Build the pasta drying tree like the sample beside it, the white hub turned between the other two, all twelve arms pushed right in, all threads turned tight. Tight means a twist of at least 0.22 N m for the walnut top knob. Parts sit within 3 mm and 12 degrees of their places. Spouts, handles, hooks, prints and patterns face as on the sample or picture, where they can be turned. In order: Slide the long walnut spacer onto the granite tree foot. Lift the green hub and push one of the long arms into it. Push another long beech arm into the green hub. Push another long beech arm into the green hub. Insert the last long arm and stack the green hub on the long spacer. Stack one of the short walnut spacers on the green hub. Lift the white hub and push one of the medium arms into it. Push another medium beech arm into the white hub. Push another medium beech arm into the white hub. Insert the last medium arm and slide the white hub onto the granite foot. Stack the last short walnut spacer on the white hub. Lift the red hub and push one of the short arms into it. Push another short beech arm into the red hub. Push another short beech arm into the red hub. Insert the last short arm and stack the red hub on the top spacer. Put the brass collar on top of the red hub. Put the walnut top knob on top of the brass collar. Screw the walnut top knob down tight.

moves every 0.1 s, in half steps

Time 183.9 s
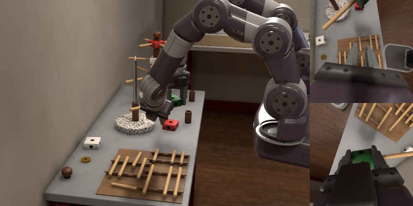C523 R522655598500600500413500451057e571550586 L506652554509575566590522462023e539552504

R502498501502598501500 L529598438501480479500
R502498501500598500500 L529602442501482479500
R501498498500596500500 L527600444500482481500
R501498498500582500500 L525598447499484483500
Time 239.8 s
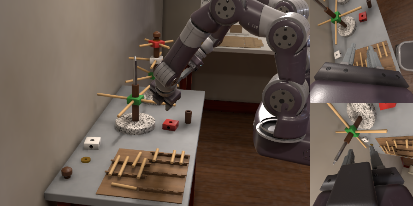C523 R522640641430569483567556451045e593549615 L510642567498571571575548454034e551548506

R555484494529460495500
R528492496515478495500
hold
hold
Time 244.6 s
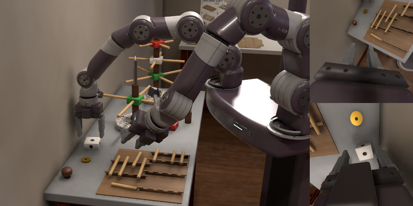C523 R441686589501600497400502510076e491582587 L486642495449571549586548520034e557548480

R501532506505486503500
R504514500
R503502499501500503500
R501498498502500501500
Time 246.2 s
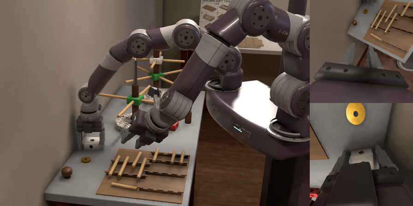C523 R440699591500600500400500504076e489593587 L486642495449571549586548520034e558549481

R503498499502500501460
R501498498500500500460
R500496500500500500490
R502496501500500500490
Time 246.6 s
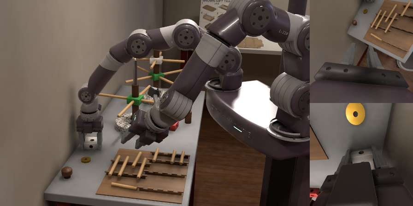C523 R440699591500600501400500504057e489593587 L486642495449571549586548520034e558549481

R503498499499500502490
R503498499
R503496499500500500500
hold
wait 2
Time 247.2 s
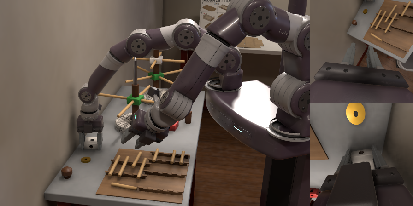C523 R440699591500600500400500504057e489592587 L486642495449571549586548520034e558549481

R502486501
R503470499
R508452495500496500500
R517440487500486500500
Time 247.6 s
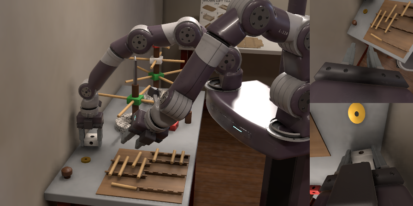C523 R440696591500600500400500504057e490587587 L486642495449571549586548520034e558549481

R542440470500458500500
R569450449501432498500
R588456434501412498500
R599458427499402497500
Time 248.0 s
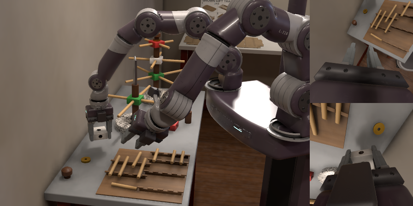C523 R453683581499600501409499459057e498572581 L486642495449571549586548520034e558549481

R605460426499396497500
R605460426499396497500
R603460428499398497500
R597464431499402497500
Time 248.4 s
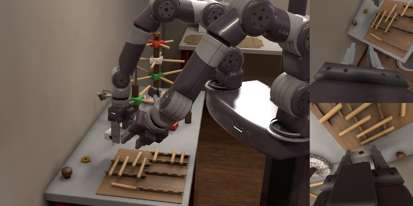C523 R475675565499600501462500407057e511558571 L486642495449571549586548520034e558549481

R576472446499422497500
R551480463499448497500
R528490482499474497500
hold
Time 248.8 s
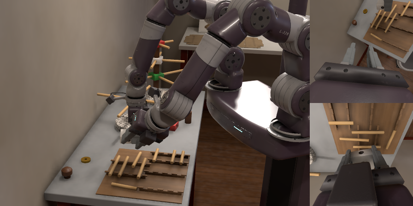C523 R486670556500600501503501400057e518552566 L486642495449571549586548520034e558549481

hold
hold
hold
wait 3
R502500501
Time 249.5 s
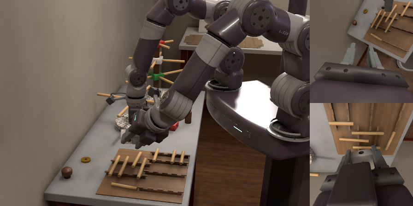C523 R486670556500600501503501400057e518552566 L486642495449571549586548520034e558549481

hold
hold
hold
B500501498
B499505490
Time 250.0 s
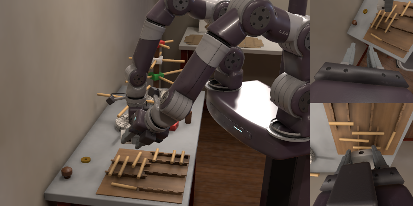C523 R486671556500600501503501400057e518552566 L486642495449571549586548520034e558549480

B499511478
B498516466
B497521456
B497526446
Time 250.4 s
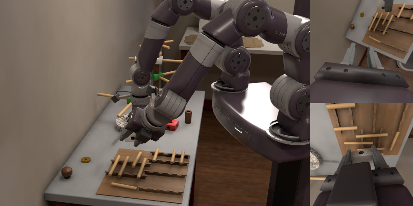C523 R491671561500600500494500400057e524552568 L484642500454571554587548512034e555549478

B497530438
B497533431
B497535426
B497537423
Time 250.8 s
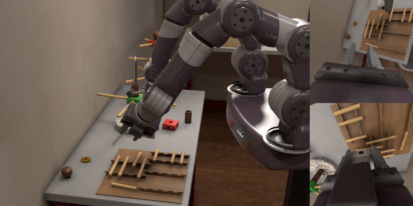C523 R502671568500600500474500404057e536552569 L484642510466571562588548494034e548549475

R501498498 B497538422
B497537422
B497536424
B497534428
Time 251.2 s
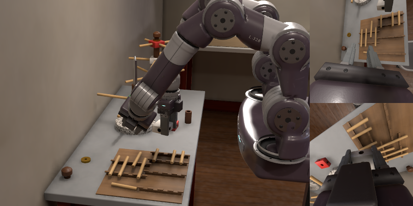C523 R517671574500600500452500412057e549552567 L485642521481571568584548474034e540549472

B497532434
B497528441
B498524450
B498519460
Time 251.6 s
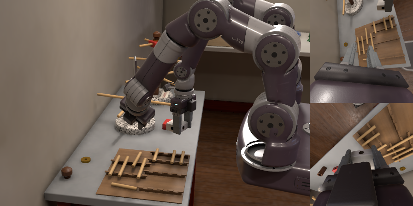C523 R529671576501600500437501422057e559552563 L488642529494571570578548459034e533549472

B498514471
B499509482
hold
hold
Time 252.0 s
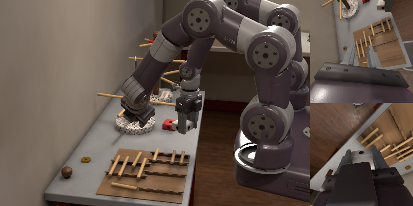C523 R533671576501600500432501426057e563552561 L489642532498571571575548454034e531549472

hold
hold
hold
hold
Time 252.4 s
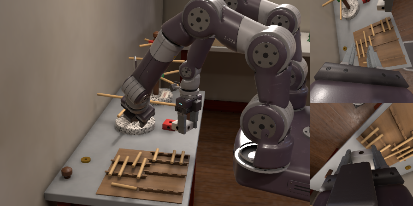C523 R533671576501600500433500426057e562552561 L489642532498571571575548455034e531549472

R501494498 L501494498
R501484498e500486500 L501484498e500486500
R503470499e497472501 L503472499e497472501
R503458499e499460502 L503458499e499460502
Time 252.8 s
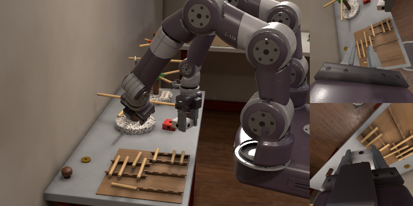C523 R533667576501600500433501426057e563549561 L489639532498571571575548455034e531545472

R503450499e503454499 L503450499e503454499
R501446498e504452498 L501446498e503452499
R500450500e501454498 L501450498e500454500
R500452500e500456500 L501452498e500456500
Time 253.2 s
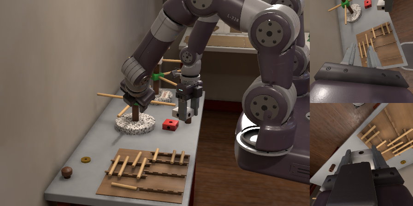C523 R533657576500600500433501426057e563539561 L489628532498571571575548455034e532535471

R503456499e500458500 L503456499e500458500
R503458499e500458500 L503458499e499458502
R501456498e500458500 L503456499e499458502
R501456498e497458501 L501458498e497460501
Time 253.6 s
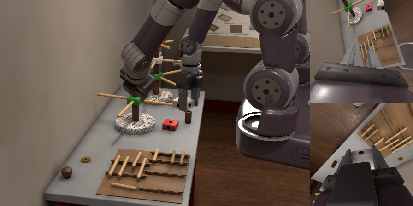C523 R533647576501600500433501426057e564530561 L489619532498571571575548455034e532526471

R501456498e497458501 L501456498e497458501
R503456499e499458502 L501456498e497458501
R503458499e497460501 L503458499e499460502
R503466499e493466503 L503466499e496464502
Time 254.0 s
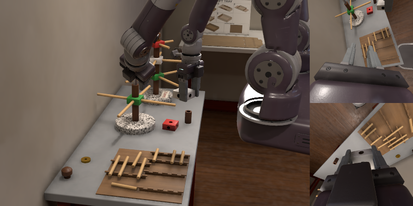C523 R533638576501600500433501426057e563520561 L489610532498571571575548455034e532517471

R501480498e493478503 L503478499e493476503
hold
L501498498
hold
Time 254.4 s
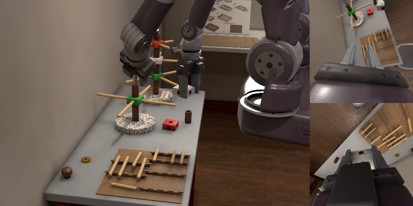C523 R533636576501600500433501426057e562518561 L489608532498571571575548455034e531514472

hold
R503496499
B500498498
B501489493
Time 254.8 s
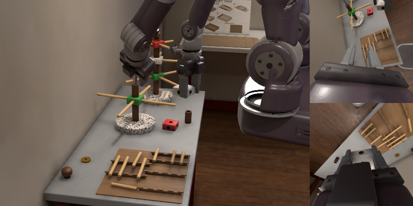C523 R533636576501600500432501426057e563517561 L489607533498571571575548454034e531514472

B502476484
B502463474
B502452466
B502443461
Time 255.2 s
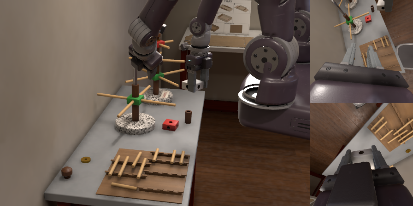C523 R544636594501600500427501431057e573518578 L497608554503571571572548449034e535514491

B502439458
B502439457
B502443460
B502450465
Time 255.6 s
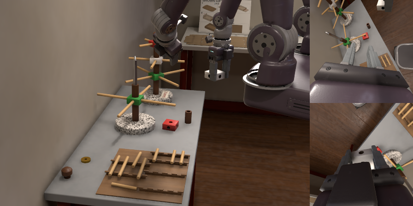C523 R568636625500600500419500441057e594517604 L517607591512571569565548440034e546513523

B501459471
B501471479
B501485489
B505499497
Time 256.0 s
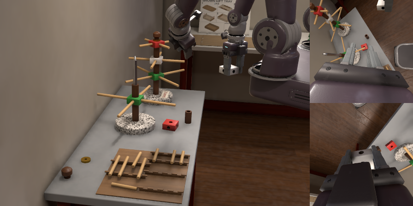C523 R583636640500600499416500446057e607517616 L529607609516571568561548436034e553514538

B515509500
B528518501
B540524500
B546526500
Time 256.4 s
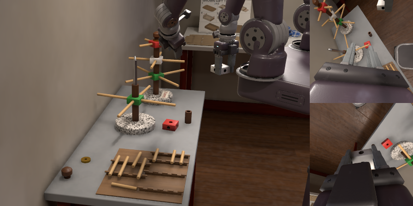C523 R570635639500600500416500446057e594518618 L517607608516571569561548437034e540514540

B545525500
B539522500
B527516500
B513508500
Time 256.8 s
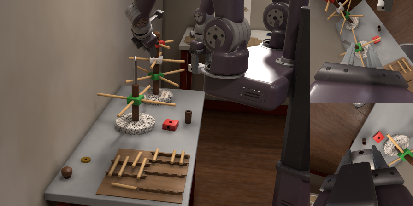C523 R549636644501600500416501446057e575517621 L495608613517571569561547436034e522513543

hold
hold
hold
hold
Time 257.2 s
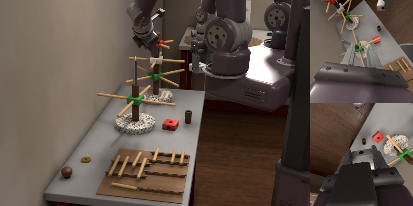C523 R551635643500600500416500446057e575517621 L498607612516571569561548437034e521513543

hold
hold
hold
hold
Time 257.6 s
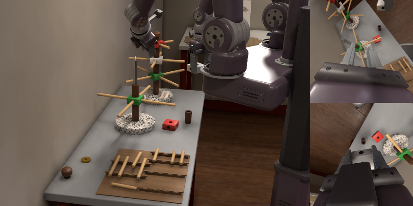C523 R549636644501600500416501446057e574517621 L496608613516571569561548436034e521514543

hold
L512500496500500504500
L522504490497500508500
L540506480493502515500
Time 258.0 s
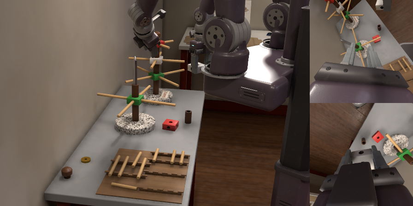C523 R549636644501600500416501446057e574517621 L498608612514572568560549436034e523513542

L558508470492504521500
Re501500498 L568514458491504523500e553478479
R500498496 L571522445489504521489e547478477
R489498484504496498500e499500497 L561538427485506517500e531484484
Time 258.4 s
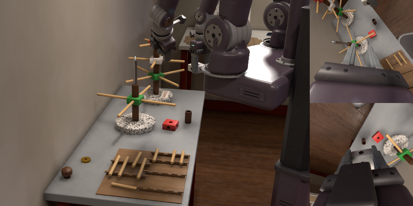C523 R550636643501600500416501446057e574518621 L512611603504578563549553431023e534509537

R475502464508488495500e477502472 L546556411481504507500
R458502434514480492500 L511570406483498494500
R448502409520472487500 L479580409484490483500
R447500399525464487500 L455590421486480477500
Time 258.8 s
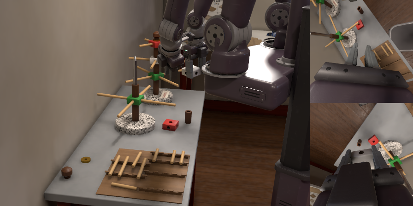C523 R541636631507599511424512436057e567519610 L515625585505585553551544426023e531512536

R458500397528456489500 L442596434490472475500
R465506396530452493500 L442602445494466475500
R471516395530452497500 L444604454495460478500
R467528393524456499500e496520446 L445608459498456480500e387598503
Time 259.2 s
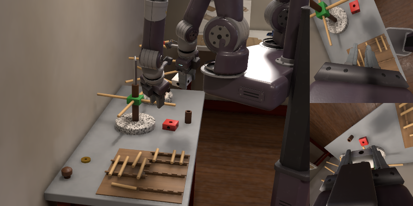C523 R532638609505593536451533420057e562523588 L503647572509586550574528439023e510529537

R459534395517464499500e475550414 L448612466501454479500
R439534404509474496500 L447618475504454479500
R424528413498482496500 L449616480508454476500
R410508437482492498500 L456612487509460475500
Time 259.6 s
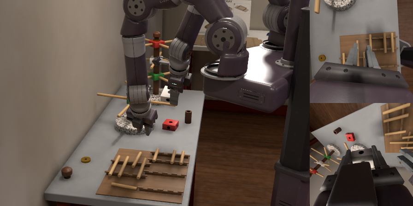C523 R522644590499590544468541415057e555534573 L494669567507584554592516463023e491555534

R402490465471500498500 L465606492509468475500
R412474495463504499500 L478578498506478483500
R425464515462506500500 L489548498503488492500
R439458526465508504500 L496520500
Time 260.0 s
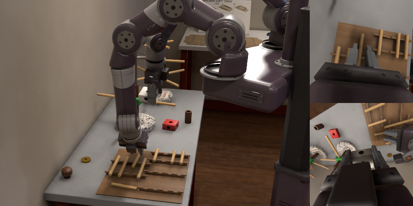C523 R500641585501598520468520407057e548534580 L487690565509579560599501483023e485574530

R449458530467508503500 L500506500500498500500
R463466526476506501500
R474474519483504501500
R488486509
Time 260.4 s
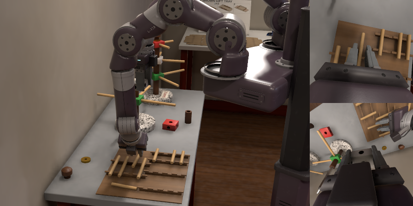C523 R491634590500600501464501407057e546533589 L487691565509579561599501484023e485576530

R499494502497500501500
hold
R504498500
hold
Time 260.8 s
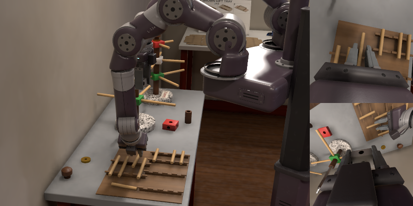C523 R491633590500600500464500407057e545533590 L487691565509579561599501484023e485576530

hold
R503498502
R505498503 L503496502
hold
hold
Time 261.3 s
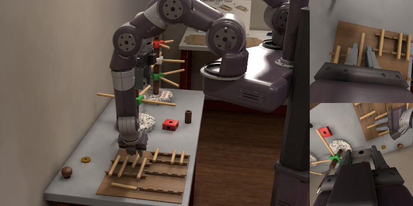C523 R491633591500600500464500407057e546533590 L487690566509579560599501484023e485575530

hold
L502506501
L503516502
L504526500500502500500
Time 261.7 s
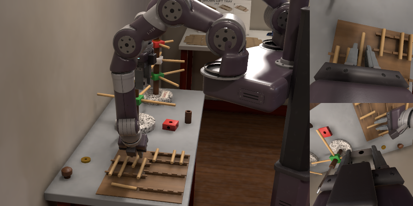C523 R491633591500600500464500407057e546533590 L487693566509579561599501484023e485577530

L506530499
L504524498
L503514499
L503506499
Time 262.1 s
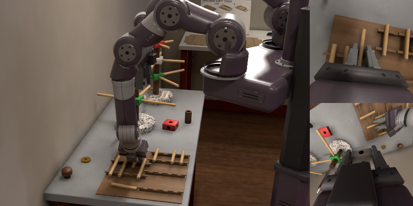C523 R491633591500600500464500407057e546533590 L487698566510579561599501483023e485583530

hold
L503500499
L503500499500500500477
hold
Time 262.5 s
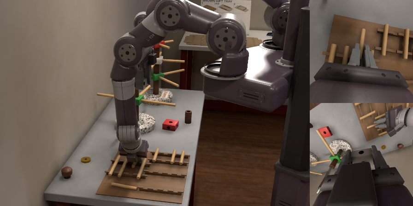C523 R491633591500600500464500407057e545533590 L487698566510579561599501483010e485583530

hold
hold
hold
hold
R503498502500510500500 L503486502
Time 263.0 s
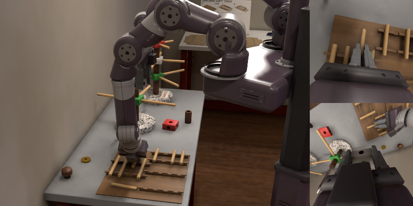C523 R491633591500600500463500407057e545533590 L487697565510579561599501483010e485583530

R503498502500516500500 L503468502
R503498499500512500500 L499440502500502500500
L492418497503506502500
L480404483507510504500
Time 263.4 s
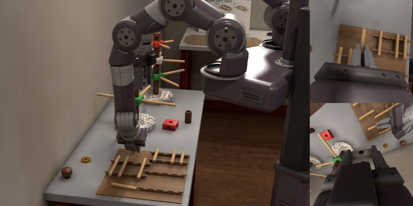C523 R491634591500600500456500410057e545533590 L486684565510578561598502481010e485571529

R503500499 L467398470510512506500
R501512491499498502500 L460394461513516506500
R497526482501496503500 L460392459515518507500
R494546468502492501500 L460394459515516507500
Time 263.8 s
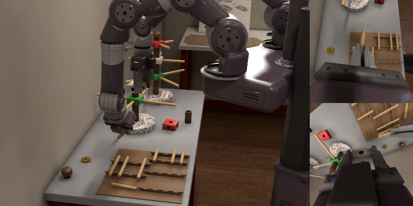C523 R490637589500600500457500410057e544535589 L478664558512574566596509472010e483553519

R492560460500490500500 L463400465513516506500
R493554465499492502500 L477422488509514505500
R496538476499494502500 L493450512505508503500
R500518488 L506474525503504502500
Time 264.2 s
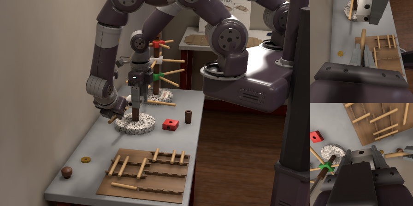C523 R488648581500600500463500407057e540544585 L472647555515570570592515465010e485541515

L510490525
L508496514
hold
hold
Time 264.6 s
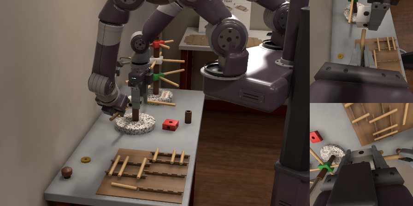C523 R488649581500600500463500407057e540545585 L473647558516570570592515464010e485541517

hold
L505500503
L507504507
L509504508
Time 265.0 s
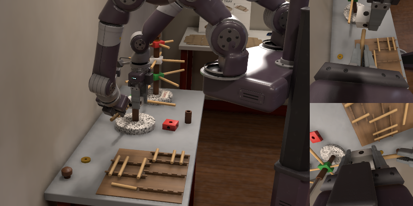C523 R488649581500600500463500407057e540545585 L474648559516570570592515464010e485541518

L507504507501500498500
L508502510
L508500514
L509498515
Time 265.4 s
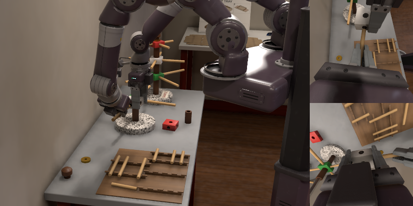C523 R488649581500600500463500407057e540545585 L475649561516569570592515465010e485542519

L509498515502500501500
L508500521504504500500
L505502526508508498500
L506502520
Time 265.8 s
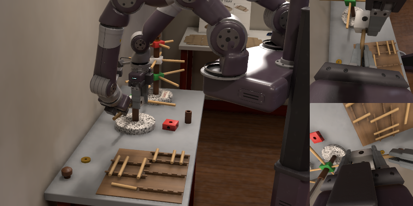C523 R489649582500600501462501408057e540545585 L475649565519567572591515461010e485544521

hold
L506500509
hold
hold
